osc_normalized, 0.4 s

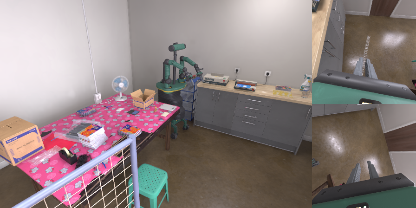R 493 -161 1070, 61 -3 -79, 79 -3 61, 26. L 490 155 1067, 58 -4 -82, -8 -100 0, 11. Base. Camera 1713 -2330 1865, -61 68 -41, 74 67 0

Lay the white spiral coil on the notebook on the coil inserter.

[-0.007, -0.002, 0.003, 0.000, 0.000, 0.000, 0.52, -0.007, -0.002, 0.003, 0.000, 0.000, 0.000, 0.84, 0.230, -0.017, 0.021]
